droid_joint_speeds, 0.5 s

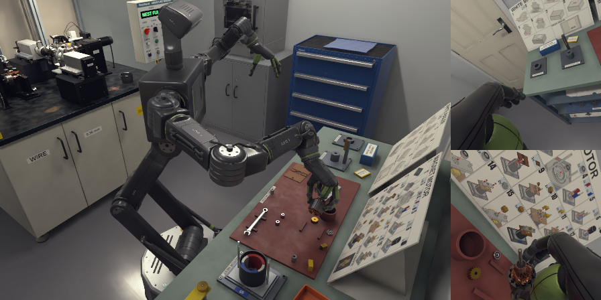R joints 83 45 -89 98 44 -98 70, 540 -311 114, -16 -33 -93, 89 -46 1, 36, tips 15 21 124, 23 72 125, 5 72 125, -10 43 56, -22 42 51. L joints 83 83 -40 136 91 -98 52, 334 303 306, 0 0 -100, -100 0 0, 96, tips 15 12 123, 21 -106 124, 4 -106 125, -13 -107 122, -28 -104 102. Torso joints 435. Base. Camera 376 -1083 775, -13 84 -53, 99 15 -1

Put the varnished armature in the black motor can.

[-0.16, 0.30, 0.27, 0.17, 0.12, 0.64, 0.37, 0.78, 0.000, 0.000, 0.000, 0.000, 0.000, 0.000, 0.000, 0.000, 0.000, 0.000, 0.000, 0.000, 0.000, 0.000, 0.000, 0.00, 0.00, 0.00, 0.00, 0.00, 0.01, 0.00, 0.00, 0.000, 0.000, 0.000, 0.000, 0.000, 0.000, 0.000, 0.000, 0.000, 0.000, 0.000, 0.000, 0.000, 0.000, 0.000, 0.001, 0.000, 0.000, 0.000]
